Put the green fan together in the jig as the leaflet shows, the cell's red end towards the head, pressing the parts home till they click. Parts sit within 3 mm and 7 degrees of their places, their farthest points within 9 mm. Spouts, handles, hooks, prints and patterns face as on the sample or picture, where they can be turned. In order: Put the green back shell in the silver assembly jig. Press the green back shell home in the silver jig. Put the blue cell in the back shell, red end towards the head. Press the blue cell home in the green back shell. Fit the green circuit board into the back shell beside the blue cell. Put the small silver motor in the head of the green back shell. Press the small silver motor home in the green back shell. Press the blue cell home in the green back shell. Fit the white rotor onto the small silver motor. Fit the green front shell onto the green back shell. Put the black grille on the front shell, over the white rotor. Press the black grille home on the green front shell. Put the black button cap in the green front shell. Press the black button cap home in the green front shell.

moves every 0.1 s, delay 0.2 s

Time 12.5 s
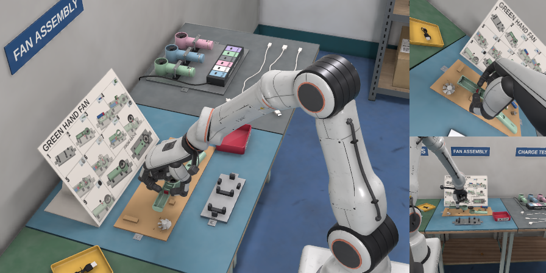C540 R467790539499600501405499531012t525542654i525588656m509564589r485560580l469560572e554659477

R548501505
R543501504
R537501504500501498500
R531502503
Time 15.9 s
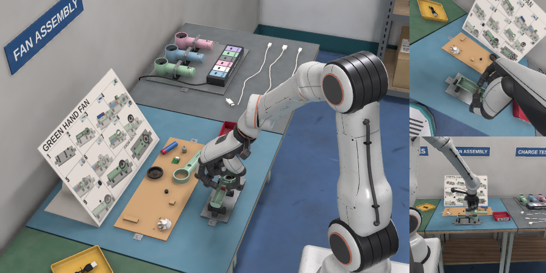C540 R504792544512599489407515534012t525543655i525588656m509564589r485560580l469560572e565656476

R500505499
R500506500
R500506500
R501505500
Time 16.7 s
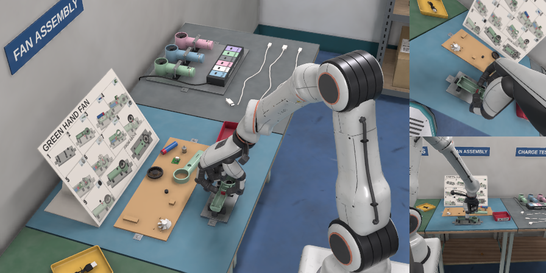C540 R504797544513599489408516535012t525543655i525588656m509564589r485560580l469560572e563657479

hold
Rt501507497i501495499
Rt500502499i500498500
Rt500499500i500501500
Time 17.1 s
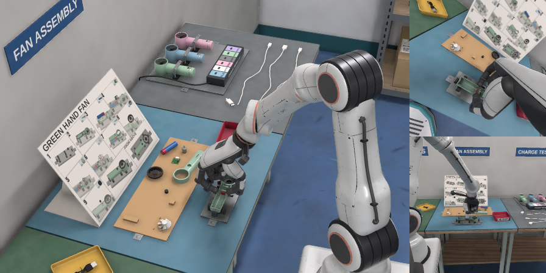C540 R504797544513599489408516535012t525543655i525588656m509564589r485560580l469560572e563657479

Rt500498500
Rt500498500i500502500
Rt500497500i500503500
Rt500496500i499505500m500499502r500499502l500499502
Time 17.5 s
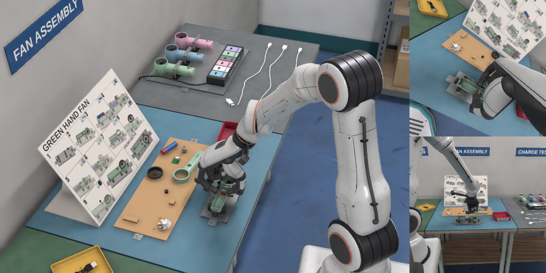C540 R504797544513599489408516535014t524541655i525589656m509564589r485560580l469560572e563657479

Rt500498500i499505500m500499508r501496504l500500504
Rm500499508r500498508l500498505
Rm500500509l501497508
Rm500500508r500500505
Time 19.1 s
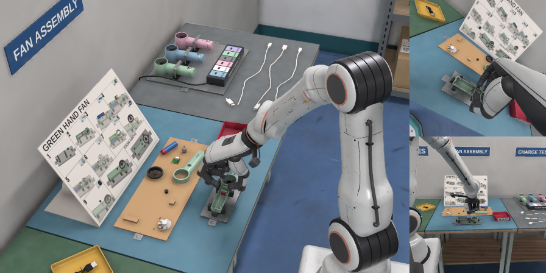C540 R505794547502600499406502535009t524545654i525588656m509562605r486557594l470556585e567656475

R501506499t500503500
R501506499t500499500
R501507498t501506497i501493497m500500497r500500497l501500497
R502509498t501508496i501491497m500499495r500500496l501501496
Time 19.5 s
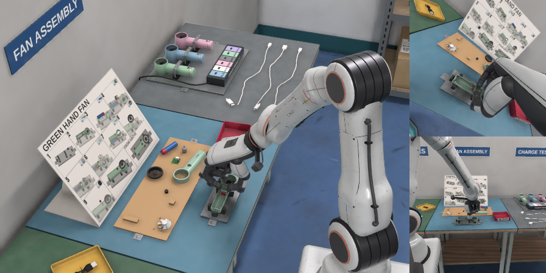C540 R506796547500600500406500535003t524548655i526584656m509562605r486557594l470556585e567656477

R502511497r500500496
R502513497m500500495r500500496l501501496
R504514495t500502500m500500495r500500496
R505516495t500498502i500498502r500500496l501501497
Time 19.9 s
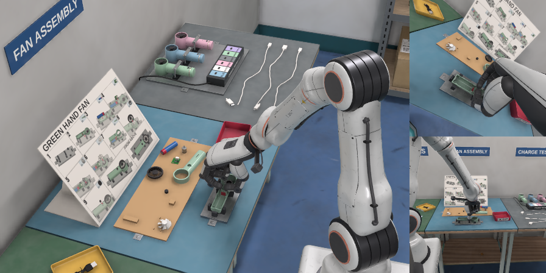C540 R505797548499600501407499536000t525555651i527579652m509561600r486557590l470557581e566656478

Rt499495503i499501504m500500496r500501496l500500497
Rm500501497l500501497
Rr499502498
Rm500501500
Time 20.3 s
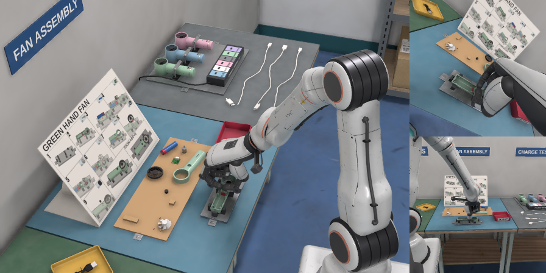C540 R505797548499600500407499536000t525556650i527579651m509561595r486557585l470557577e566656479

R505515494
R505516494
R505518494
R505520494r500501499
R505521494
Rr500501500
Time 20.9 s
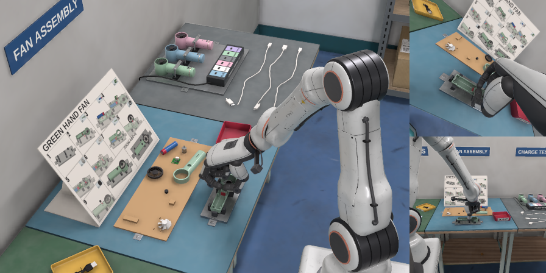C540 R505797548498600500407498536000t525555649i527579651m509562594r486559584l470558576e566657479

Rm500500501r500500501l500499501
Rm500500502
Rr500500502l501499502
R505520494i499500505m500500502
R505516494t499494505i499502505m500500503r500499503l501500502
R504512495t499492506i498506506m500498505r500498504l500500504
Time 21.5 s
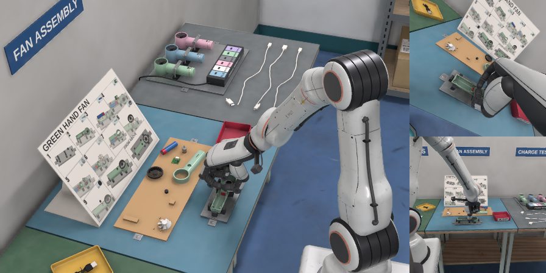C540 R505798548498600500407498536000t525555649i527579650m509562596r486559585l470557577e566657479

R504507496t499491506i498508506m500498506r500497505l500500504
R503503497t499490506i498509507m499499505r500498505l500500504
R502499498t499490506i498509507r500500503
R501496499t499488506i498511507m500501502r500501502l500499502
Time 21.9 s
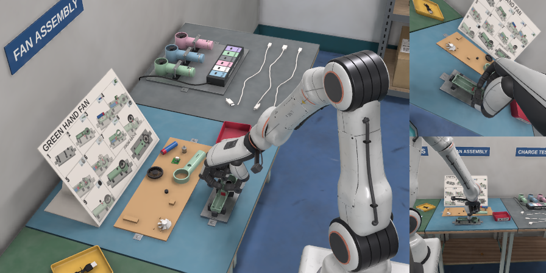C540 R505797548499600500407499536000t525553651i526581652m509560601r486556590l469557581e566657478

R498492502t499490504i497511505m500501502r500501502
R495489506t500492502i498509503m500501502
R488490514500501500500t500500499i500501500l501499501
R481494522500503500500t501504498i501496498
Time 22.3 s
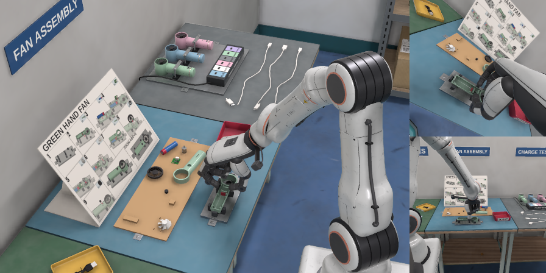C540 R505794548500600500406500535015t524541657i524592659m509561604r486557593l469556584e567656476

R474497531500506500500t500505498
R470499536500508500500t500503499
R467500539501510500500
R465499541501512500500i500499499
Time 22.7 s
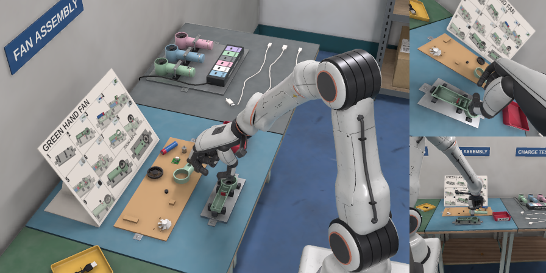C540 R496792559500600499409501541011t524543655i525590657m509561605r486557594l470555585e563658481

R464498542501514501500
R465499542502514501500
R467499539503512501500
R467498538502510501500
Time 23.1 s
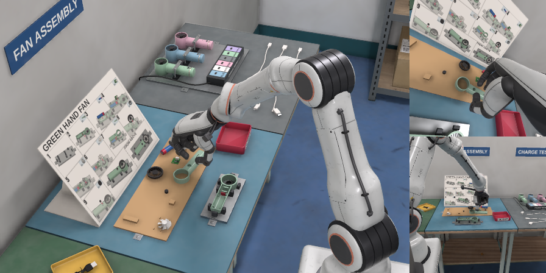C540 R481792577501600498418502557010t524544655i525590657m509561605r486557594l470555585e554664492

R471499532502508501500
R476500527502506501500
R482501521
R487500516502501501500
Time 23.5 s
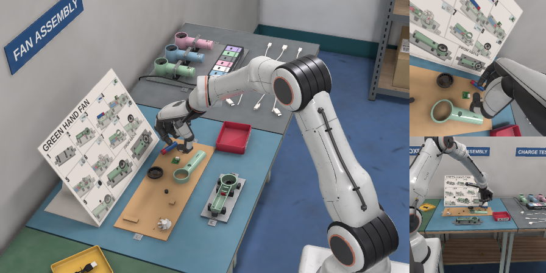C540 R468793592501600499426502568010t524544655i525590657m509561605r486557594l470555585e545673501

R493500508
R497499502
R500499499
hold
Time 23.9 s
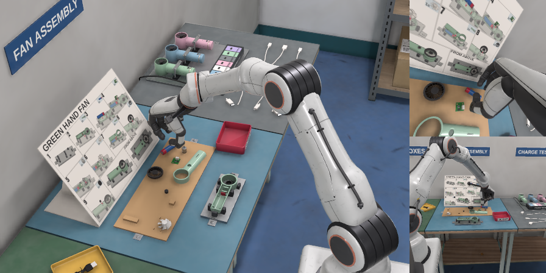C540 R463793598501600500428501569010t524544655i525590657m509561605r486557594l470555585e541678505

hold
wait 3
R502498499
hold
hold
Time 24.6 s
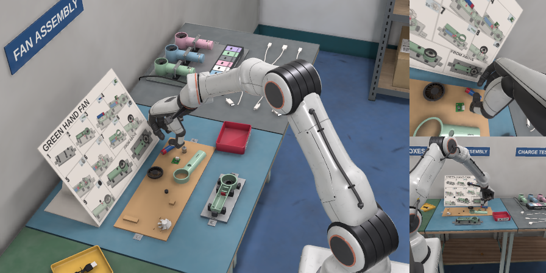C540 R462793598500600500428500569010t524544655i525590657m509561605r486557594l470555585e541678505

hold
R500505499500501500500
R501511499
R501514499
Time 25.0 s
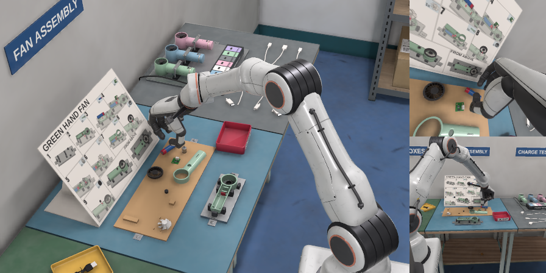C540 R463793598500600500428500569010t524544655i525590657m509561605r486557594l470555585e541678505

R501512499
R500509498
R501506499
R501502499
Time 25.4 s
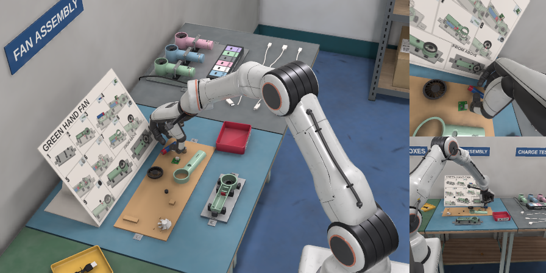C540 R463799598500600500428500570010t524544655i525590657m509561605r486557594l470555585e540680507

hold
hold
Rt500502500i500497500
Rt500504500i500495500
Rt500504500
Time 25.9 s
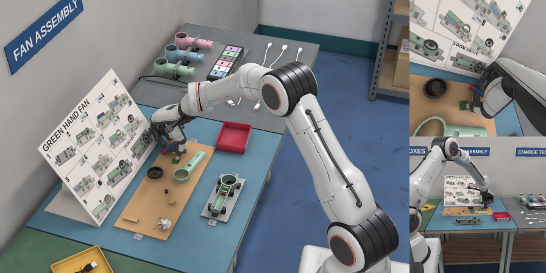C540 R463800598500600500428500570010t524544655i525590657m509561605r486557594l470555585e540681507

Rt500504500i501495500
Ri501495500
Rt500503500i501495500
Rt500503500i500495500
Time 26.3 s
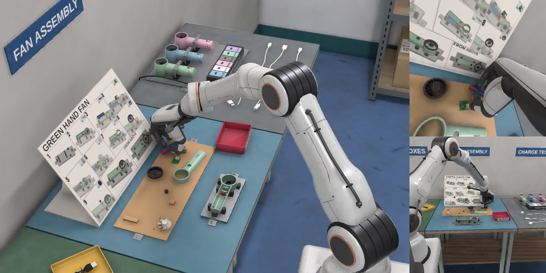C540 R463800598500600500428500570003t524549655i525584657m509561605r486557594l470555585e540681507

Rt500500499i500499499
Rt500503498i500496498m500500498r500500498l500501498
Rt501506496i501494496m500500495r500500496l501500496
Rt501507496i501493496r500500496l501501496
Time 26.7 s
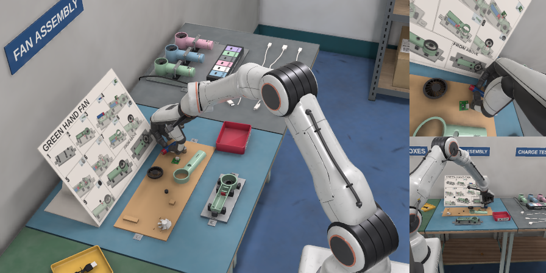C540 R463800598500600500428500570001t524549655i526581657m509561605r486557594l470555585e540681507

Rt501508496i501492496m500500495r500500496l501501496
Rm500500496r500500496l501501496
Rm500500496r500500496
Rm500500496r499501496l500501497
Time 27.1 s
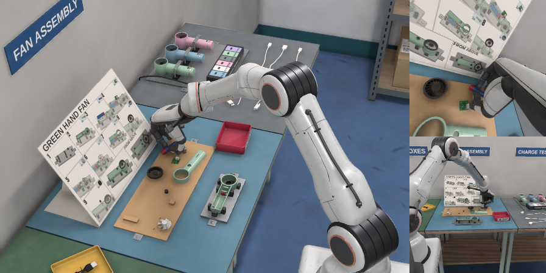C540 R463800598500600500428500570001t524549655i526581657m509562599r486557589l470557580e540681507

Rm500500496r499501496l500500497
R501493499m500500496r499501496l500501497
R501486498501500501500m500501496r500501496l500501497
R503478495502500502500
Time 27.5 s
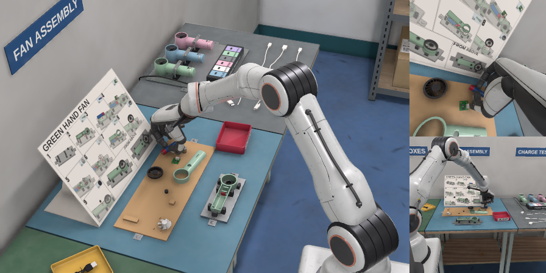C540 R463800598500600500428500570001t524549655i526581657m509562594r486557584l470557575e540681507

R506475491501501501500m500502498r500502498l500501498
R513479482494507502500
R519487474486514503500
R520495474481520504500m500500499r499502499
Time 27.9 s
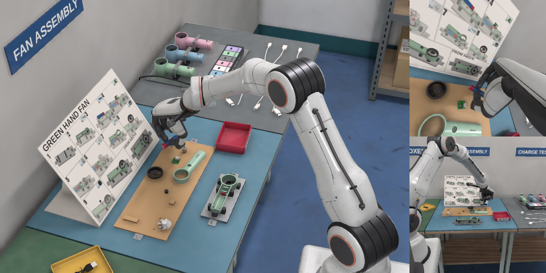C540 R464791596498600501430498571002t524549655i526581657m509563590r486559580l469559573e542676503

R518498479478523503500
R516501483478525502500
R515501484479526501500
R514501484480527499500
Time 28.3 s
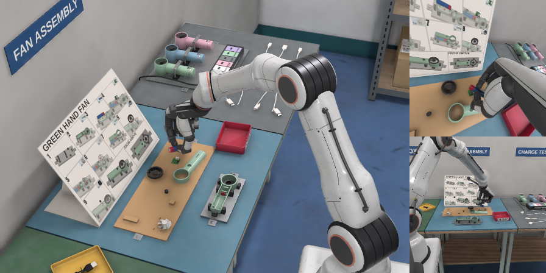C540 R472789584488596475454517587002t524549655i526581657m509564589r485561580l469559572e547671499

R513500485482527497500
R513500486483528496500
R513501486483528495500
R512501486485528494500
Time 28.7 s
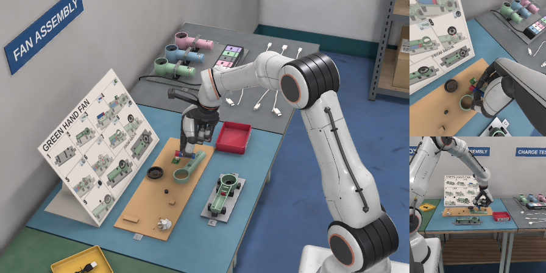C540 R477790577474586457491542590002t524549655i526581657m509564589r485561580l469559572e549670499

R511500485486529492500
R511499484488529491500
R511499484490529490500
R511499483491529488500
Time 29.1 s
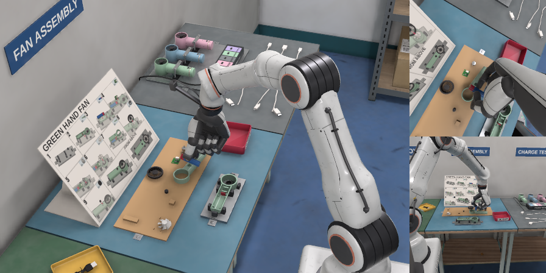C540 R481790570460579453532560574002t524549655i526581657m509564589r485561580l469559572e549670498

R511500482492529487500
R510499482494530486500
R509499481496529485500
R509498481499528484500
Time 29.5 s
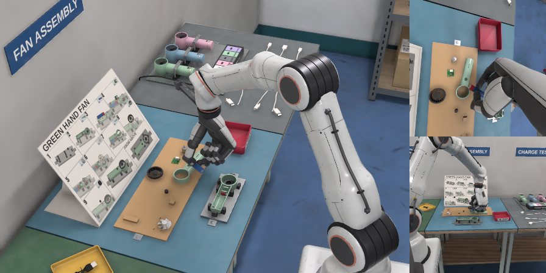C540 R485790564454581463569558543002t524549655i526581657m509564589r485561580l469559572e547669495

R509498480501529483500
R509498478503528482500
R509499477504527482500
R510499475507526481500
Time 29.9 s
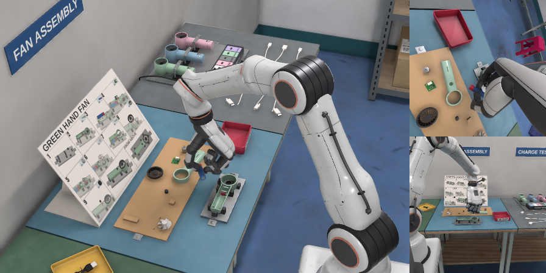C540 R489789557461591483591540507002t524549655i526581657m509564589r485561580l469559572e544668492

R512499473508525480500
R514499469508520481500
R515500468507514484500
R515502471503508489500
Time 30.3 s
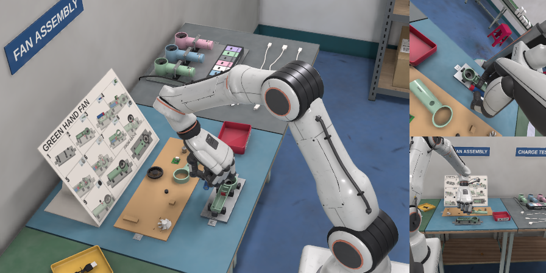C540 R495789547485599504595516474002t524549655i526581657m509564589r485561580l469559572e539669489

R514504477499502493500
R510507486497499496500
R505508492497499497500
R502505497
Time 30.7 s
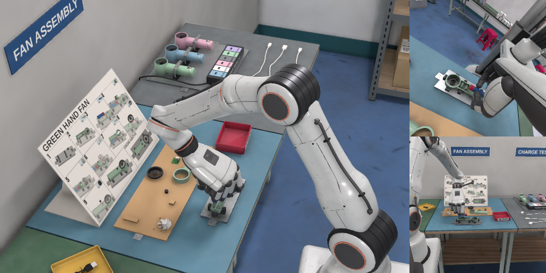C540 R502791536500600509594503466002t524549655i526581657m509564589r485561580l469559572e536669485

R501502499
hold
hold
hold
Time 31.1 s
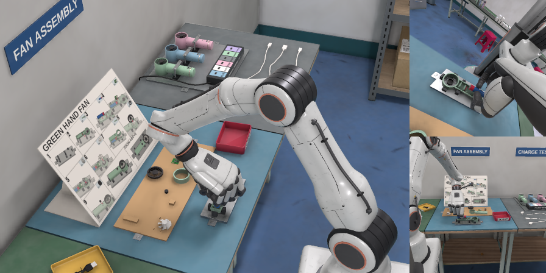C540 R503793535502600507594501466002t524549655i526581657m509564589r485561580l469559572e535670485

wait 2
R500501502499502500500
R500503504497504501500
R500504503
R501503501
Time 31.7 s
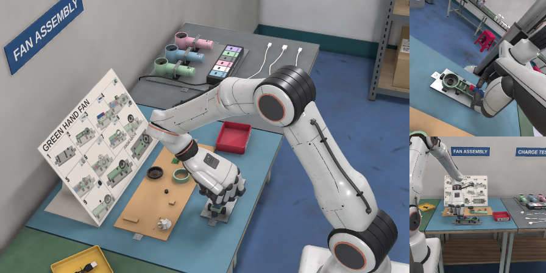C540 R502793535502600506593500464002t524549655i526581657m509564589r485561580l469559572e535670486

R501501499
R501499498
R500499497
hold
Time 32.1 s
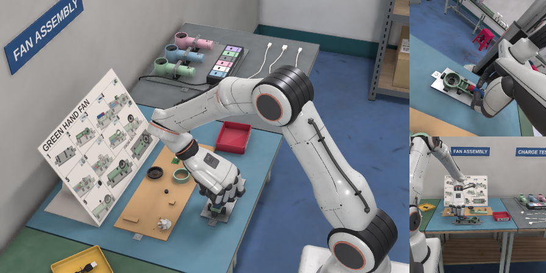C540 R502795536501600504593500463002t524549655i526581657m509564589r485561580l469559572e534671488

R500500499498500501500
R501501500496500502500
R501502500495500502500
R501502500496500501500
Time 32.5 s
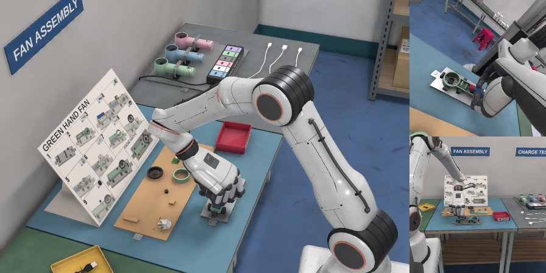C540 R502795535500600502593501463002t524549655i526581657m509564589r485561580l469559572e534671488

hold
R501500500
hold
hold
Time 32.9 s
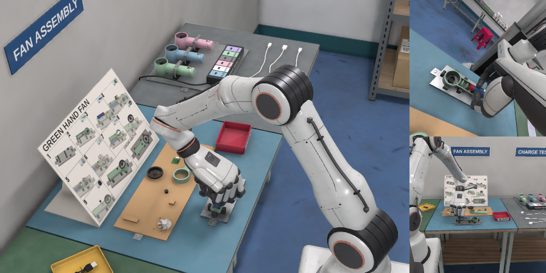C540 R502796535499600498593500463002t525549655i526581657m509564589r485561580l469559572e534672490

hold
R501501500
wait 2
R501501499t500506498i501494497
Rt500502499i500498499
Rt500499500i500501500
Rt500498500i500502500
Rt500498500i500503500
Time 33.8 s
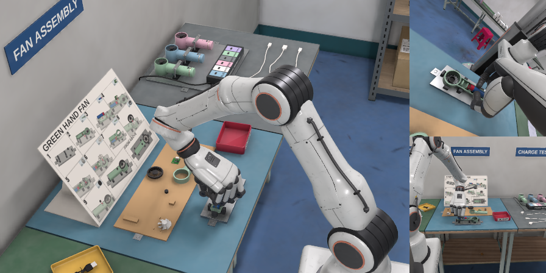C540 R502796535499600498593500463002t524549655i526581657m509564589r485561580l469559572e534672490

Rt500497500
Ri499503501
Rt501500500i499503501
R501499500t500501500
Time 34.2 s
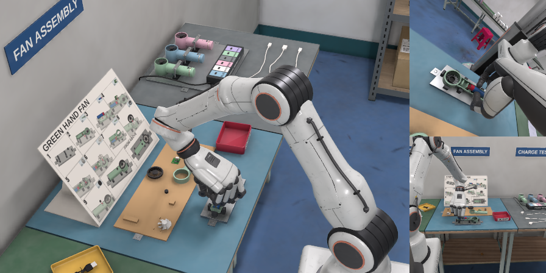C540 R502796535499600498593500463006t524546654i526583656m509564589r485561580l469559572e534673490

R501496500i499503501r501500500l499500500
R501491500
R501489500m500499505r501499502l500498503
R501489499t500503500i500497500m500498517r500496514l502496513
R500493498t500505500i501495500l502497512
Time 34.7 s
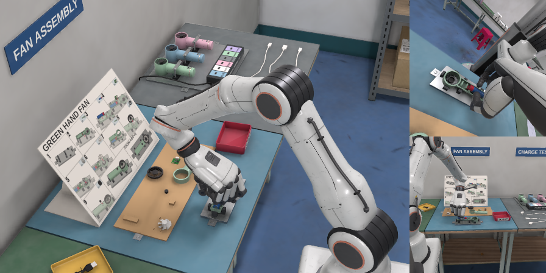C540 R502794536499600498593500463007t524547654i525586657m509564589r486561580l468559572e534672489

R499498498501498500500t500505500i501495500
R499501498502497500500t500504500i501495500
R500500498502498500500t500503500i501495500
R500501498501499500500t500503500i500495500
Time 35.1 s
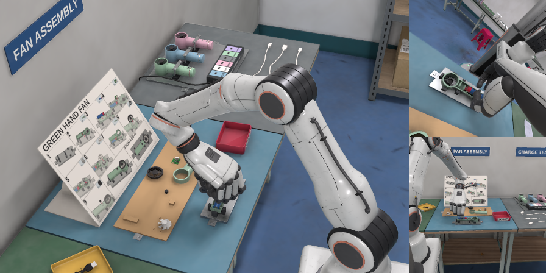C540 R502792535499600498593500464000t525551654i526582657m509561605r486557593l470555584e535671488

R500504499t500503500i500495500
R501505499t500504500
R501505500t500504500
R500505500t500504500
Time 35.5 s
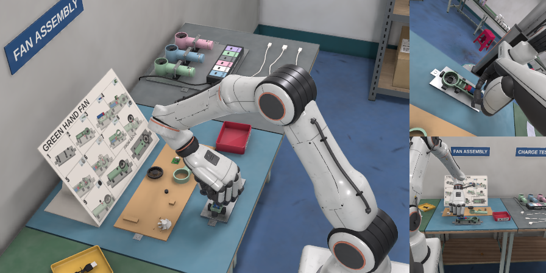C540 R502793535499600500594501466000t525555655i526576657m509561606r486557593l470556585e535671487

R500507500t501504498i501495498m499500499r499501499l501500499
R500508499t501502498i501496498m500500497r499501497l501500498
R500509499m500500496l500500497
Rt500501500r500500497
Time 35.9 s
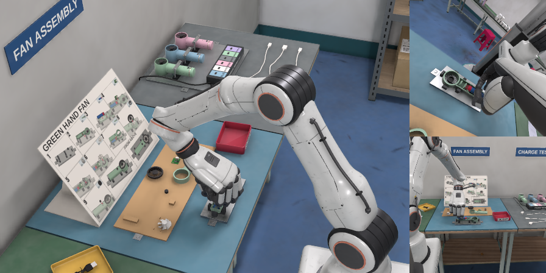C540 R502794535499600500594501466000t524558654i526575657m509561606r486557593l470556584e535671488

Rm500500498
hold
hold
R499499500
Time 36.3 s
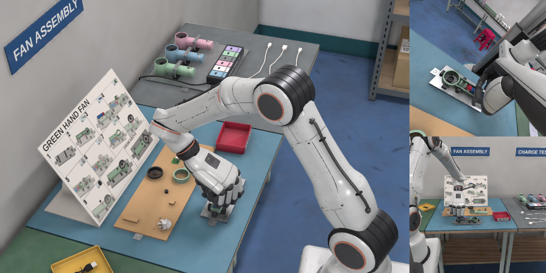C540 R502795535499600500594501465000t525558652i527575655m509562602r486557590l469556582e534671488

R499493501t500498501i500500501m500500501r500500502l501500501
R499488502501500501500t500491501i499509500m499500503r500500503l501500503
R499485504502500503500t500490501i498512500r500500503
R495487513500498506500m500500503r500500503
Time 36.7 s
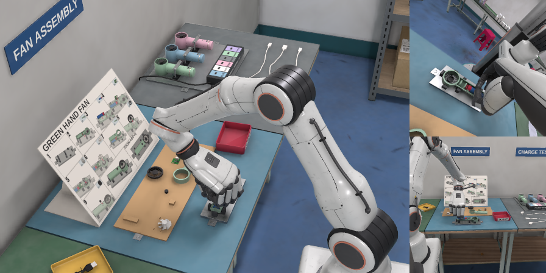C540 R502794535499600500594501466000t525557654i527575656m509562601r486557590l469556582e535671488

R491491523497495510500
R490497527492488515500m500500501r500500501
R492499526488482519500
R494500523488478520500
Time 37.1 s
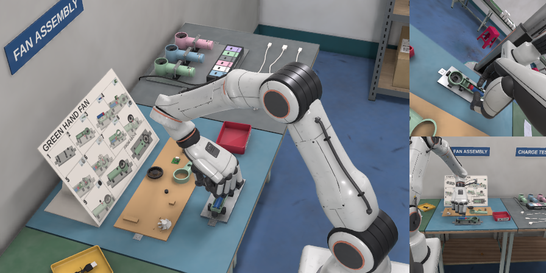C540 R499789540490599500595509469005t525547655i525586656m509562605r486557594l470556584e538669488

R495501520490476521500
R495501518492475521500
R495501517494475520500
R495501515496474519500
